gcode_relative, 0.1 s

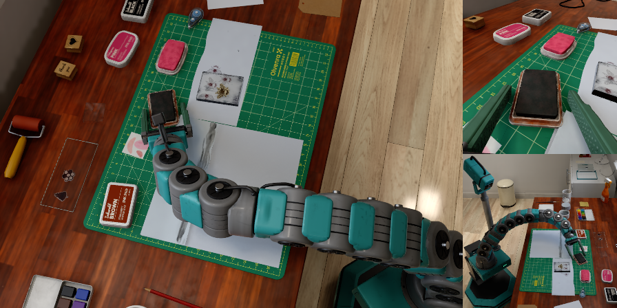R 701 406 770, 84 -26 -47, -31 -95 -5, 80. Camera 121 502 1794, 36 -16 -92, -49 -87 -4

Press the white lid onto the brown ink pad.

G4 P0
